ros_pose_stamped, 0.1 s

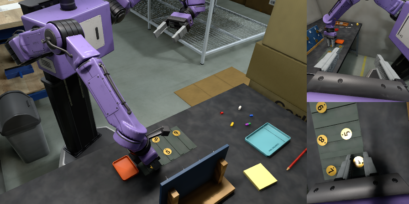R 637 -228 873, 15 36 -92, 92 -39 0, 30. L 441 143 1139, -14 -92 -37, -97 21 -14, 94. Camera 904 -635 1554, -42 63 -65, 83 56 1
right_pose: {position: {x: 0.6370, y: -0.2278, z: 0.8729}, orientation: {x: -0.816, y: -0.543, z: -0.165, w: 0.111}}
right_gripper: {position: 0.0296}
left_pose: {position: {x: 0.4410, y: 0.1428, z: 1.1389}, orientation: {x: 0.489, y: -0.668, z: 0.396, w: 0.397}}
left_gripper: {position: 0.0940}

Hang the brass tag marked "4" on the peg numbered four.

right_pose: {position: {x: 0.6327, y: -0.2359, z: 0.8786}, orientation: {x: -0.814, y: -0.541, z: -0.177, w: 0.119}}
right_gripper: {position: 0.0286}
left_pose: {position: {x: 0.4407, y: 0.1426, z: 1.1392}, orientation: {x: 0.489, y: -0.668, z: 0.396, w: 0.397}}
